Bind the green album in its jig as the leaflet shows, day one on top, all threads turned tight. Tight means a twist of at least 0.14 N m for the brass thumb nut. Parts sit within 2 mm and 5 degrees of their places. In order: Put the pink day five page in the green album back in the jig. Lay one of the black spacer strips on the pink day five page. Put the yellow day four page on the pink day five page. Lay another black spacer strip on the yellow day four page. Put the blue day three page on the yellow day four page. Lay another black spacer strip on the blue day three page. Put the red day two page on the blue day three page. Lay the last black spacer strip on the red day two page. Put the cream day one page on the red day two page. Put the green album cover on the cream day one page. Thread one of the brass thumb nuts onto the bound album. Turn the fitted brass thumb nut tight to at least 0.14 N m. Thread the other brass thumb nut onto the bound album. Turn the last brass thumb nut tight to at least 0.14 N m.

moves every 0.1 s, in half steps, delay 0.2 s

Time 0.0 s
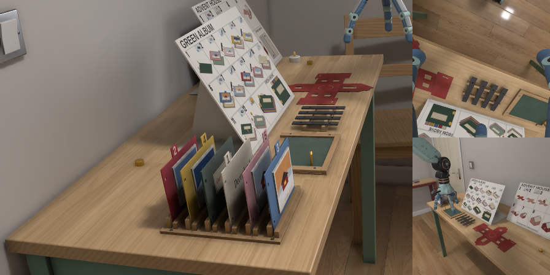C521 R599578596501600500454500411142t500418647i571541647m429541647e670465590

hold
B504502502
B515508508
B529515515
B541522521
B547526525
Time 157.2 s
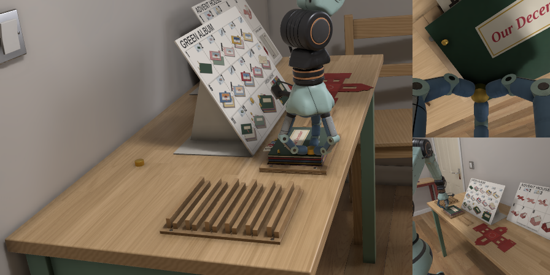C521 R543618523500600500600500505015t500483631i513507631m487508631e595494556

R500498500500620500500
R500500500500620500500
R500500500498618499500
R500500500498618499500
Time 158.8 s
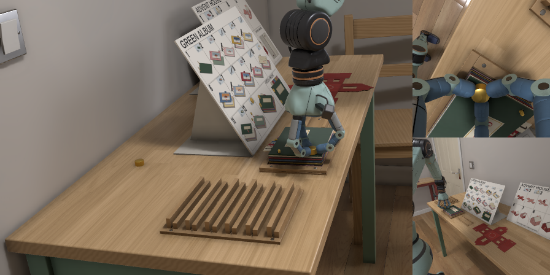C521 R543618523500600500408500540015t500484631i513508631m487508631e595494556

R503500499498620499500
R503500499500618500500
R503500499500620500500
R501498498500620500500
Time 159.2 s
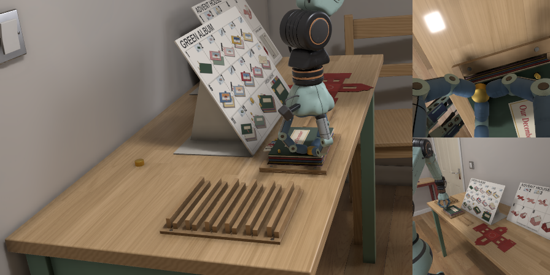C521 R543618523500600499474501596015t500483631i513507631m487508631e595494556

R501498498500614500500t500509494i487493491m512491491
R501498498500580500500t500503498i495497497m504497497
R500500500500538500500t500499500i501500500m499500500
R500500500500514500500t500497500i503502500m497502500
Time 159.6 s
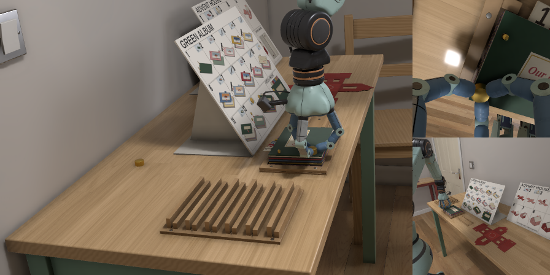C521 R543618523500600500558500582015t500483631i513507631m487508631e595494556

Rt500496500i503502500m497502500
Ri502502500
Rt500499500i502502500m498501500
R500500500500492500500i502502501m498501501
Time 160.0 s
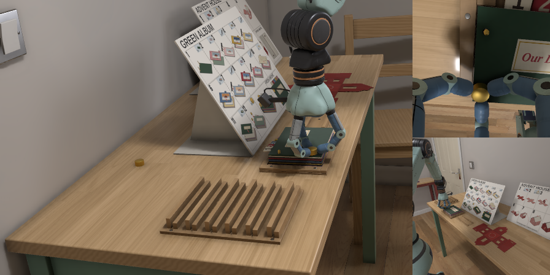C521 R543618523500600500571500570021t500480631i516508631m485510631e595494556

R500500500500450500500t500500501m498501501
R500500500500406500500t500499501
R500500500500384500500
R500500500500380500500m499500500
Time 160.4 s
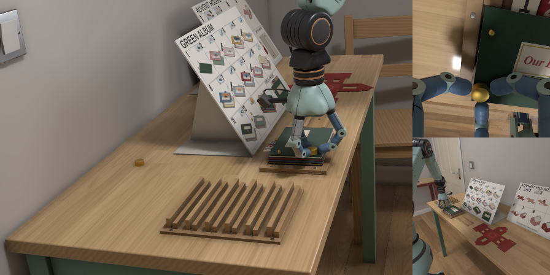C521 R543618523500600500559500580025t500479632i518510632m483511632e595494556

R500500500500380500500
R500500500502380501500
R500500500502382501500
R500500500500382500500
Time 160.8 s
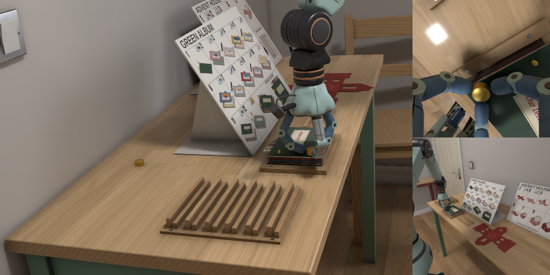C521 R543618523500600500475500597027t500478632i518511632m482511632e595494556

R500500500500380500500
R500500500500380500500
R500498500502382501500
R500500500502382501500
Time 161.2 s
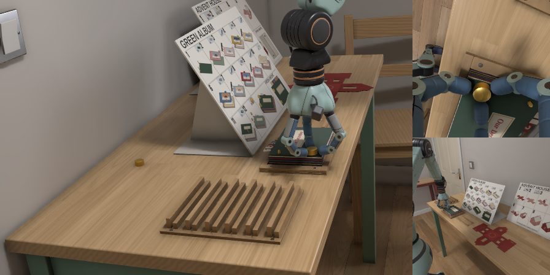C521 R543618523500600500414500551027t500478632i518511632m481511632e595493556

R500500500500380500500
R500500500500382500500
R500500500502380501500
R500500500502380501500
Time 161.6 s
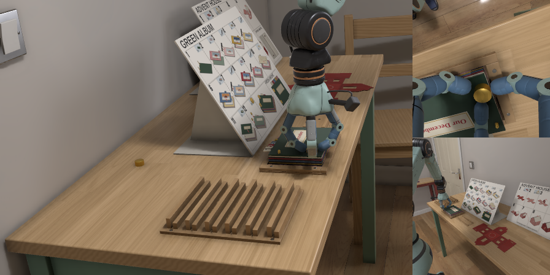C521 R544618523500600500411500455027t500478632i518511632m481511632e595493556

R500500500502380501500
R500500500502380501500
R500500500500380500500
R500500500500380500500
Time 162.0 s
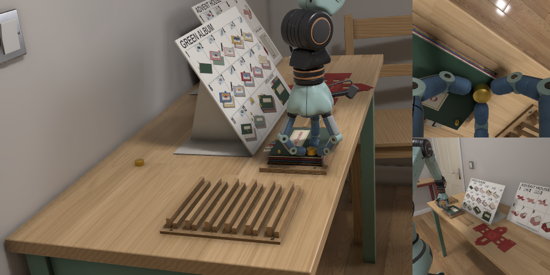C521 R543618523500600500480500402027t500478632i518511632m481511632e595493556

R500500500502382501500
R500500500502380501500
R500500500502380501500
R500500500502380501500t500505500i496498500m504497500
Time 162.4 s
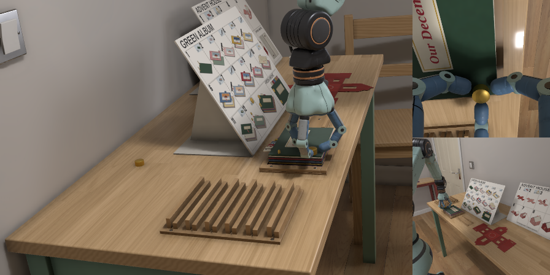C521 R543618523500600500564500423027t500478632i518511632m481511632e595493556

R500500500500382500500
R500500500500388500500t500505500i496498500m504498500
R500500500500424500500t500499500i496498500m504498500
Rt500504497i494496496m507496495
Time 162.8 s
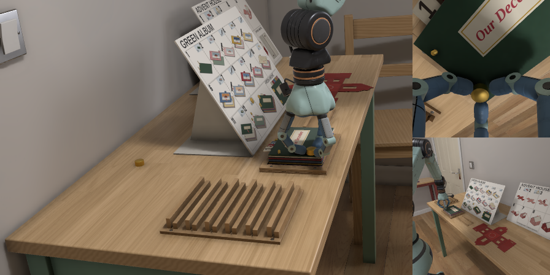C521 R543618523500600500600500492023t500480632i517510632m483510633e595493556

R500500500500534500500t500510493i487492490m514492489
R500500500500590500500t500511493i487492489m515492488
R500498500500616500500m513493490
R500498500500620500500t500511493i485493489m515491488
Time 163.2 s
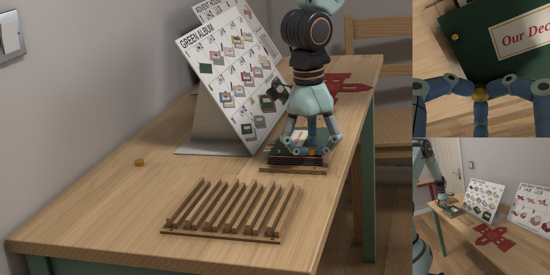C521 R543618523500600500597500525016t500483631i513507631m486508632e595494556

R500498500500620500500t500512492i484492487m516490487
R500500500498620499500t500513491i483491486m517489485
R500500500498618499500m517489486
R500500500500620500500t500512492i484492487
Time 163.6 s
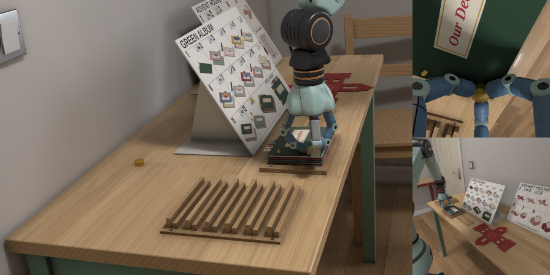C521 R543618523500600500581500441015t500484631i513507631m487508631e595494556

R500500500500622500500
R502498501498620499500
R501498503498618499500
R499500502498620499500
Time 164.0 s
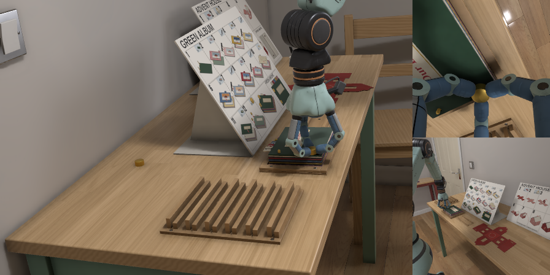C521 R543619523500600500504500400015t500484631i513507631m486508631e595494556

R500500500498620499500
R502500501498618499500i484492488m516489487
R502500501498620499500
R502500501498620499500
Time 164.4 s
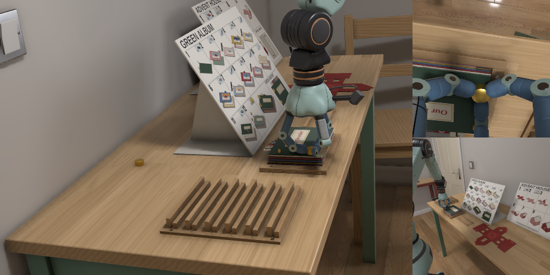C521 R543618523500600500425500434015t500484631i513507631m486508631e595494556

R502500501498620499500
R502500501500618500500
R502500501500618500500
R502500501498620499500
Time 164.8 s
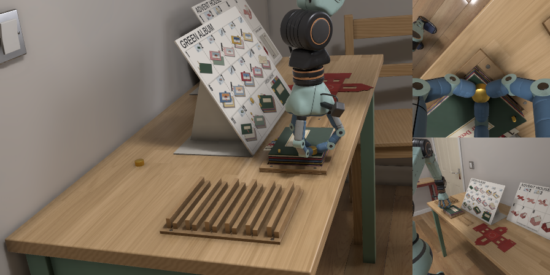C521 R543618523500600500402500519015t500484631i513507631m486508631e595494556

R502500501498620499500t500511493m515489487
R502500501500620500500
R502500501500620500500
R503500499499620502500
